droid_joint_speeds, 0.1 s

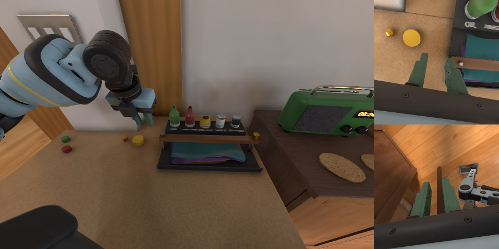R joints 142 111 -84 144 -77 105 -56, 268 -430 62, 1 0 -100, -100 -1 -1, 20. L joints 135 58 -74 121 88 -103 74, 501 284 133, 28 8 -96, 23 -97 -1, 30. Torso joints 226. Base. Head 22 38. Camera 249 32 377, 73 29 -62, 37 -93 0

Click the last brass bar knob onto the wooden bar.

[0.00, 0.00, 0.00, -0.01, 0.00, 0.00, -0.01, 0.82, -0.06, 0.54, -0.05, 0.00, 0.00, 0.17, -0.34, 0.73, -0.001, 0.000, 0.000, 0.00, 0.00, 0.00]
